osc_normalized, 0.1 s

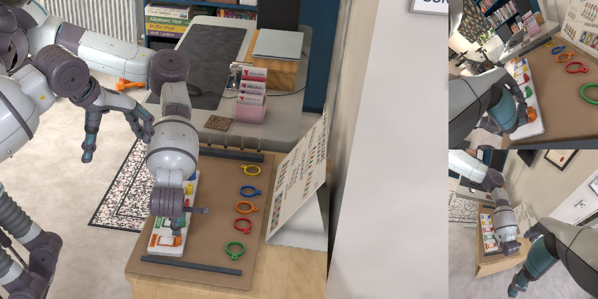R 475 -341 524, 0 0 -100, 72 70 0, 119, tips 21 -14 152, 30 130 154, 6 130 155. L 580 -103 84, 0 11 -99, 12 -99 -11, 0, tips 24 -46 132, 28 -67 134, 9 -56 78. Camera 739 -1412 1230, -2 84 -55, 100 4 3

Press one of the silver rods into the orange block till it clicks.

[0.000, 0.000, 0.000, 0.000, 0.000, 0.000, -1.00, 0.000, 0.000, 0.000, 0.000, 0.000, 0.000, 0.000, 0.000, 0.000, -0.001, 0.000, 0.014, 0.000, 0.000, 0.000, 1.00, -0.001, 0.010, 0.008, -0.002, -0.012, 0.006, 0.000, 0.000, 0.000]
